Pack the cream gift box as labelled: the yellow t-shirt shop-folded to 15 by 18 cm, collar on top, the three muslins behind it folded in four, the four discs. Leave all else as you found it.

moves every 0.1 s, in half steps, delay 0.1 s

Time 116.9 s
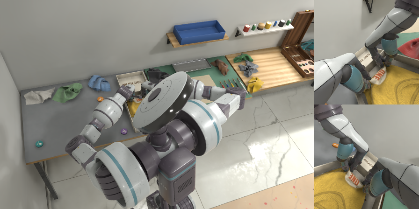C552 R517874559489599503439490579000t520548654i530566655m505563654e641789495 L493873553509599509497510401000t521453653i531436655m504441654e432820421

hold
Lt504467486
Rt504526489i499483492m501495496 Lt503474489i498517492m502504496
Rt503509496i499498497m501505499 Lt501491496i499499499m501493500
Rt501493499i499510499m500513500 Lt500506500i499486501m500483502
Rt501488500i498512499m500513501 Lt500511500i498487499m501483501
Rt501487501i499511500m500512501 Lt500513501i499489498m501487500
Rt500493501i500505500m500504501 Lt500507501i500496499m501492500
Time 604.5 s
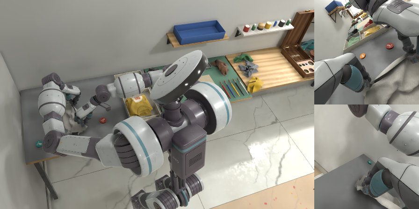C552 R422870492483598490415480452000t520546654i531560654m505560654e558797542 L400869534490599494413489451000t519449653i530438655m506443653e408808421

R537524517495502510500 L541524517495502510500
R537524517495502508500 L541522517495502510500
R531520512495502508500 L535518513497502508500
R523512508 L523512510498502504500
R512506505e516500501 L512506505
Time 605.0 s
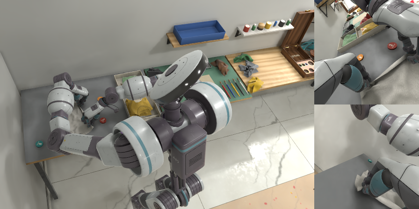C552 R430875495476596487415473454000t520546654i531560654m505560654e569802542 L409874538483598491414481453000t519449653i530438655m506443653e411810425

Re504496502
hold
hold
hold
R500498500500500502500
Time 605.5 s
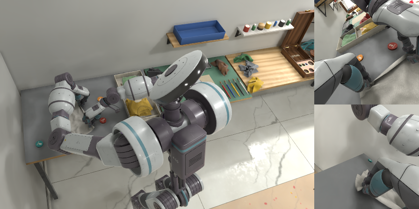C552 R430876496477596487415473454000t520546654i531560654m505560654e570801542 L409874538484598491414481453000t519449653i530438655m506443653e411810425

hold
hold
L500500500500500502500
Rt505534485i497480490m502491495 Lt506470487i498522490
R502500500t504524490i498490495m502499497 L502500500t505481491i499513494m500499498
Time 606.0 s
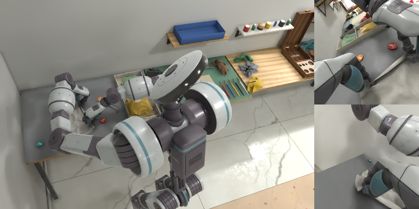C552 R430875496476596487416472454000t520546654i531560654m505560654e570802542 L409874538483598491414480453000t519449653i530438655m506443653e411810425

Rt502503497i499508500m500513500 L504498500t503501499i500495500m500488502
R504500502t501488499i499518501m501519501 Lt502517501i500482500m500483502
R504500502t502484501i500521500m500516501 L504498502t501518502i500484501m499479503
R504498502t501485501i500517500m501513501 Lt501514501i499486500m500486501
R504498500t500494500i500507499m500506500 L504498502t500505500m500493500
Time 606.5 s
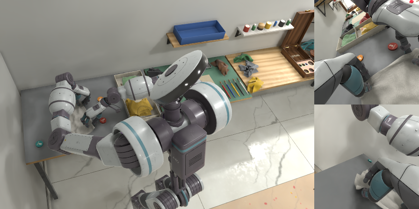C552 R431875496476596487416472454027t521534653i530582655m506580654e571802542 L410874538483598491414481453023t521464653i530422655m505420655e411810425

R504498502i500501500 L504498502
R504500502 Li500499500
L502500500
hold
hold
R502478500500502498500 L502480500500498496500e490490497
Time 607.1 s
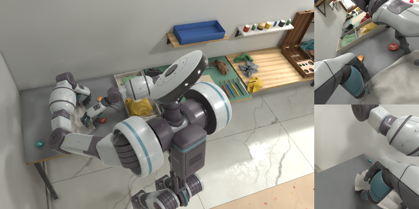C552 R432875496476596487416472454030t521533653i530583655m506583654e572801542 L410874539483598491414480453027t521465653i530419654m506419654e411810425

R502456500502502494500 L502458502502498494500
R502438500505508492500 L498436502505494492500
R500440498503514488500e495468516 L494436496507490490500
R498450494503522488500e495484508 L477442488507486490500
R491456491503528490500e492502497 L463450485507482490500
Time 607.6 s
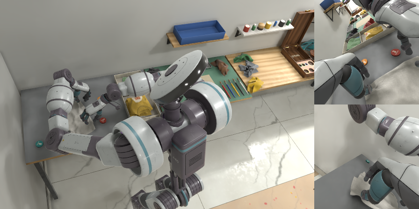C552 R432864496481598490411479460030t521532653i530583655m506583654e571795545 L410862538489599494415487448027t521465653i530419655m506419654e407807421

R489470487503532490500e491522487 L445460480507480490500
R487474489503534490500e485530483 L438464475507480488500
R485478489503536490500e479530480 L432464473507480490500
R487484487503536490500 L434468473507480490500
R487490489503534492500 L438468473504480494500
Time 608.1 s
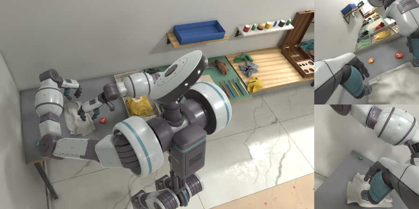C552 R429856494489599498401488490030t521532653i530583655m506583654e567802541 L395851532498600499426498433027t521465653i530419655m506419654e402805412

R487492491500534494500 L442468476502480498500
R487496489500534496500 L446470472500482500500
R489496489500536496500 L448470470500482500500
R487498489500536494500 L446470466500482500500
R487500489500534494500 L448474464500482500500
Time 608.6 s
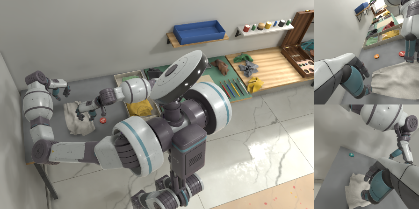C552 R427855492492600500402492517030t521532653i530583655m506583654e561810534 L382844526500600500436500423027t521465653i530419655m506419654e398802403

R489500489500528496500e468516478 L456480469500484500500
R493502491500520496500 L470486478500488500500
R496502498500510498500 L483490489
R500502500
hold
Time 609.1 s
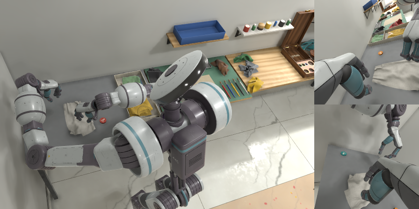C552 R424855491495600501406495535030t521532653i530583655m506583654e556813531 L374839520500600500445500417027t521465653i530419655m506419654e396800398

hold
hold
hold
R494506498500494500500t500498500i500502500m500503500
R488512497500488500500t500494500i500506500m500506500
R480520497500478500500t500492500i500507500m500508500
